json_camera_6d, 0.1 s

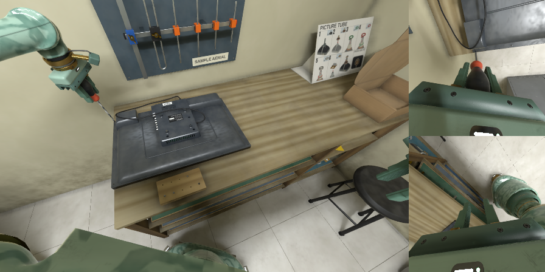R 370 98 294, -1 61 79, -20 78 -60, 30. L -405 -148 536, -4 49 87, -8 87 -49, 35. Base. Head 11 53. Camera 1261, 0 -60 -80
{"right": {"position": [0.370, 0.098, 0.294], "rotation": [0.980, 0.161, -0.114, -0.197, 0.777, -0.597], "gripper": 0.030}, "left": {"position": [-0.405, -0.148, 0.536], "rotation": [0.996, 0.087, -0.003, -0.077, 0.869, -0.489], "gripper": 0.035}, "base": [0.000, 0.000, 0.000], "head": [0.200, 0.921]}

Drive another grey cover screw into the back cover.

{"right": {"position": [0.370, 0.098, 0.294], "rotation": [0.980, 0.161, -0.114, -0.197, 0.778, -0.597], "gripper": 0.030}, "left": {"position": [-0.405, -0.149, 0.536], "rotation": [0.902, -0.367, 0.227, 0.430, 0.801, -0.416], "gripper": 0.000}, "base": [0.000, 0.000, 0.000], "head": [0.200, 0.921]}
